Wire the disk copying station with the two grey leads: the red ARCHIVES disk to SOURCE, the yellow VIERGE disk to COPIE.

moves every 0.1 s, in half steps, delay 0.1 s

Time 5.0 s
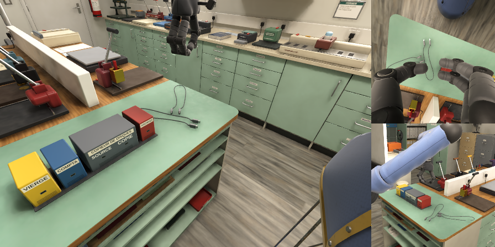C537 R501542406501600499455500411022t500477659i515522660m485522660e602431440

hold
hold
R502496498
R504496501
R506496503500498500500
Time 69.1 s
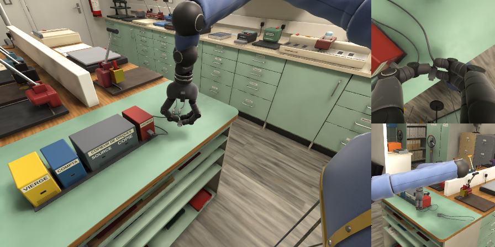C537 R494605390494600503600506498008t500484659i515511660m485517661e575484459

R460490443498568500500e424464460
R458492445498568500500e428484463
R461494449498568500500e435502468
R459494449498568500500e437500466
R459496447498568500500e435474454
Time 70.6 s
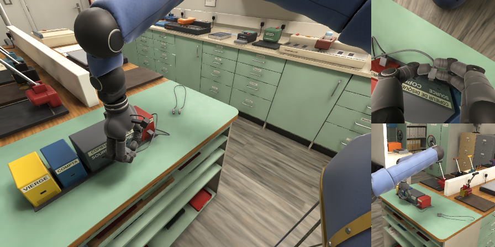C537 R455606348503600504463505407007t500484659i515510660m485517661e519476421

R439524470500530502500
R450524487500514502500
R464524499500504502500
R480514503
Rt500515491i500488493
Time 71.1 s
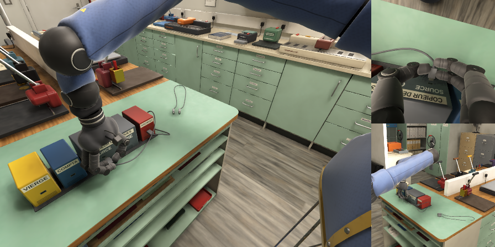C537 R441613343503600503446505416007t500484659i515510660m485517661e509484412

Rt500512493i500491494m500488494
hold
hold
Ri500491495
hold
hold
R502498498
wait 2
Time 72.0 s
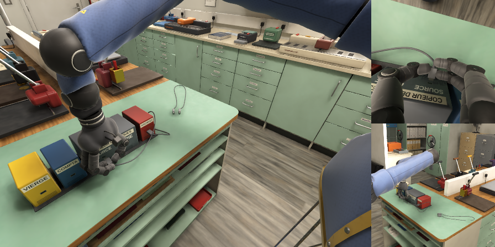C537 R441614343503600503446504416007t500484659i515510660m485517661e509484412

R498498500500502500500
R494496503
R491496505502502498500
R491498505502502498500
R492500503
R496502503
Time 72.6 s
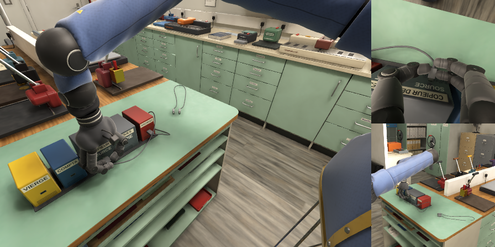C537 R439614345504600504444505417007t500484659i515510660m485517661e508485411

R498502500
R498502500
R496500501
R494498503
R493498505t500513492i500489493m500487493
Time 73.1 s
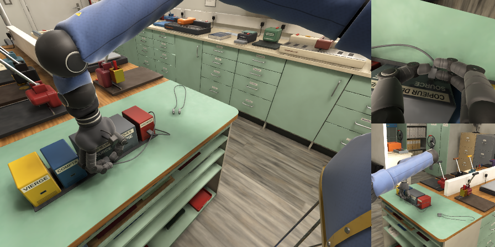C537 R438615346504600504444505417007t500484659i515510660m485517661e508485411

R493498507t500515491i500488493m500485493
R493496505t500516490i500487492m500484492
hold
hold
R493498505
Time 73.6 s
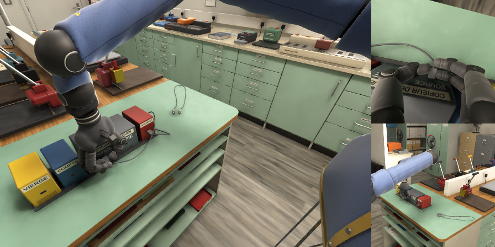C537 R438615346504600504445505417007t500484659i515510660m485517661e508486411

R489498508
R489496508
R491498505
hold
hold
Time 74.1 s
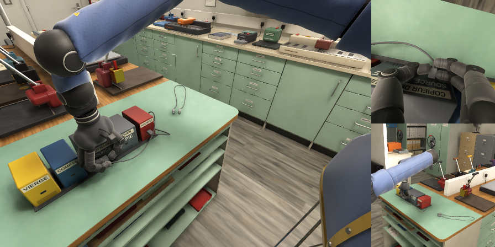C537 R437615347504600504444505417007t500484659i515510661m485517661e508486411

R496498503e500496498
R498498498
R501498496
hold
R503498496
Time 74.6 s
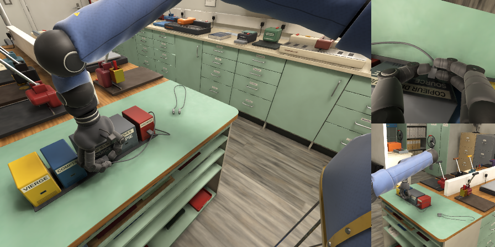C537 R437615347504600504444505417007t500484659i515510660m485517661e508485411

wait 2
R502498498t500515491i500489493m500486493
R500498498t500506496i500498497m500494496
Rt500496500i500508499m500502499
R500496498t500492501i500512500m500505499
R501488496t500492501i500512500m500506499
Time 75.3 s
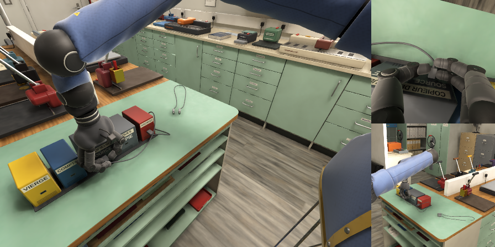C537 R437615347504600504444505417009t500483658i515512660m485517660e508485411

R505478493t500494500m500505500
R509466491t500499499i500502500m500502500
R513462488
R509474491t500501500
hold
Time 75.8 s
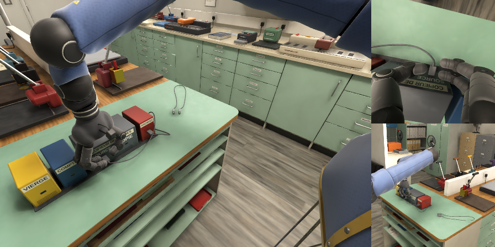C537 R438609345503600504444505417024t500476658i515523660m485523660e509481411

hold
hold
R507474505500494500500t500504500i500496500m500496500
R516450516500486500500t500502499i500499499m500499499
R533440538500470500500t500506497i500495498m500495498e545452532
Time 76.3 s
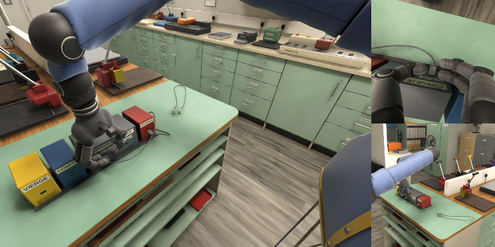C537 R439606346504600504446505416022t500477659i515522660m485522660e510480412

R550442558500454500500t500500499i500499500m500499500e563446546
R558452571500446500500t500504498i500496499m500496499e574454559
R563466578500440500500t500499501i500500501m500501501e579466562
R561476579498436498500t500503499i500497499m500497499e581472560
R558482575498436498500t500499502i500500501m500500501
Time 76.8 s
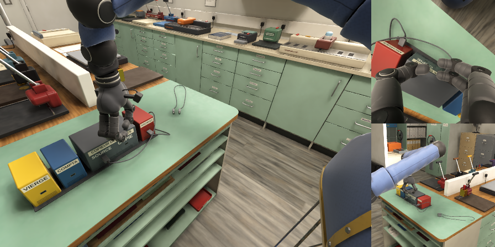C537 R452593363500600504486504401014t500482657i515518659m485518659e528467425

R556486573500434498500t500499502i500501501m500500501
R554490573500434498500t500498502
R552494574500434500500e577490544
R552498572500436500500e576488538
R552498574500436498500
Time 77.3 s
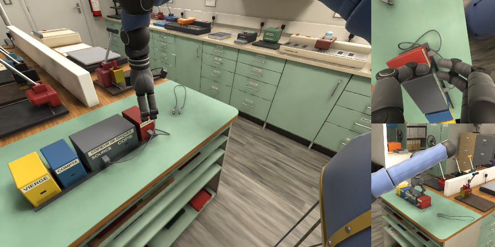C537 R466590384499600502546502411016t500480659i515518660m485518660e550462440

R550502574500436498500
R549506576502436498500
R549512580502434498500e570526541
R547516582500434498500e575542546
R546522587500436498500
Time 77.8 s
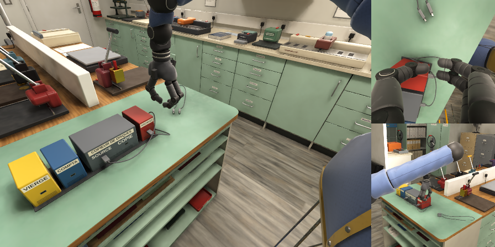C537 R480592405499600501589501454016t500480659i515518660m485518660e571463450

R542532589502440500500
R532542585502446500500e549554532
R516554575502458498500e526562527
R498558563502472500500
R483554539502484500500e483542508
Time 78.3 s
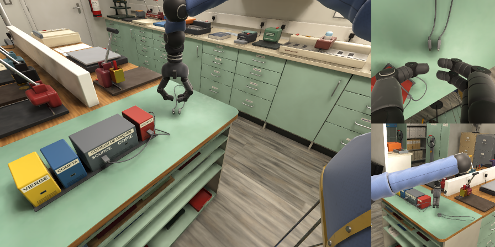C537 R489603429500600499600500505016t500480659i515518660m485518660e585475459

R478544519e481554511
R485524506e487542508
hold
R499496496
hold
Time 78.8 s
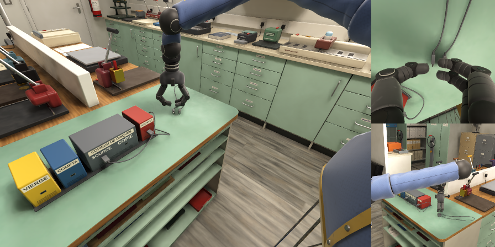C537 R485613435501600499599499512016t500480659i515518660m485518660e582484461

hold
hold
hold
hold
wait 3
R502504500
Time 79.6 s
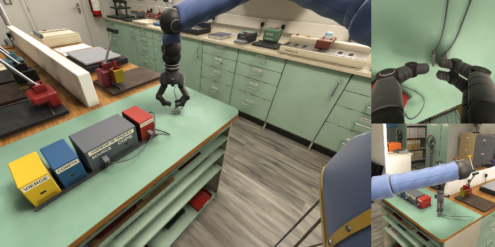C537 R485613435500600500599500512016t500480659i515518660m485518660e582484461

R503512504
R503524506
R503530506
R503528504502500502500
R502522500
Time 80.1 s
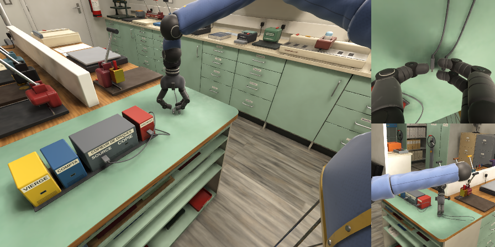C537 R485619437500600500599500512016t500480659i515518660m485518660e582487461

hold
R502502498500500500500
Rt500506500i500495501m500497502
hold
Rm500497502
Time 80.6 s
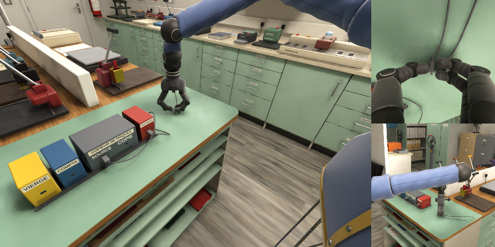C537 R486621437500600500599500512010t500483659i515516660m485515658e581489462

Rt500504500i500495500m500497501
Rt500503500i500495500m500497501
Rt500499500i500495500m500501501
Rt500501498i500499499
Rt500503497i500499498m500500499
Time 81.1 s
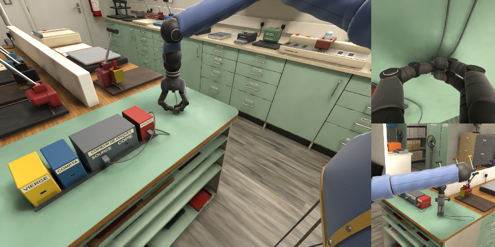C537 R486621437500600500599500512003t500485659i515511661m485511659e581489462

Rt500505497i500498498m500499500
R499500496m500498500
hold
Ri500496498
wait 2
R502492488500504502500
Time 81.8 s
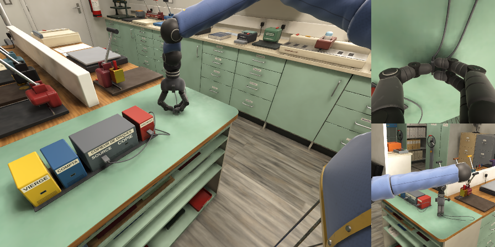C537 R485621437500600500599500512003t500486658i515511660m485512658e581489462

R503484475500510502500
R501482460500520500500
R501486445500528500500
R502496439500530500500e481502494
R502502441500528500500
